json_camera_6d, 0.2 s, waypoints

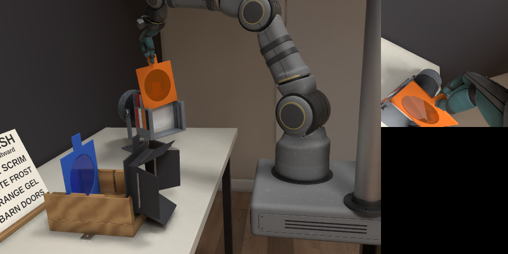R -128 -219 1160, 19 92 35, -60 -18 78, 0, tips 13 33 104, 19 44 106, 4 45 105. Base. Camera 413, -6 -96 -26
{"arm": {"position": [-0.128, -0.219, 1.160], "rotation": [-0.776, 0.357, -0.521, -0.603, -0.176, 0.778], "gripper": 0.000, "thumb": [0.013, 0.033, 0.104], "index": [0.019, 0.044, 0.106], "middle": [0.004, 0.045, 0.105]}, "base": [0.000, 0.000, 0.000]}

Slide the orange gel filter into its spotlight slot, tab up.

{"arm": {"position": [-0.127, -0.213, 1.163], "rotation": [-0.777, 0.349, -0.524, -0.603, -0.169, 0.780], "gripper": 0.000, "thumb": [0.016, 0.042, 0.101], "index": [0.017, 0.036, 0.103], "middle": [0.004, 0.043, 0.103]}, "base": [0.000, 0.000, 0.000]}
